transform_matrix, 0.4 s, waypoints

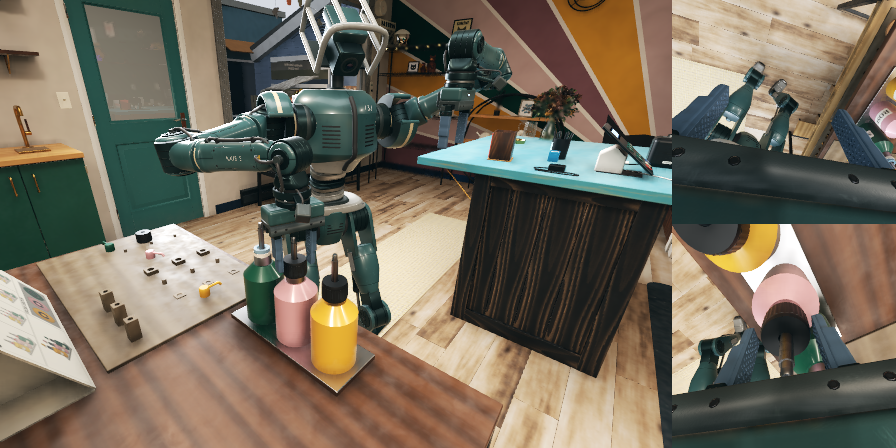R 480 -296 990, 0 1 -100, 12 -99 -1, 57. L 401 142 1194, 0 0 -100, 47 -88 0, 110. Base. Camera 1031 -466 1307, -84 39 -38, 42 91 2
right matrix: 0.992 0.124 -0.003 0.480 0.124 -0.992 0.009 -0.296 -0.002 -0.010 -1.000 0.990; gripper: 0.057
left matrix: 0.884 0.468 -0.001 0.401 0.468 -0.884 0.003 0.142 0.000 -0.003 -1.000 1.194; gripper: 0.110
base: 0.000 0.000 0.000

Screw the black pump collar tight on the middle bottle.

right matrix: 0.925 0.380 -0.006 0.480 0.380 -0.925 0.007 -0.296 -0.003 -0.008 -1.000 0.990
left matrix: 0.881 0.473 -0.001 0.401 0.473 -0.881 0.001 0.142 -0.001 -0.001 -1.000 1.193
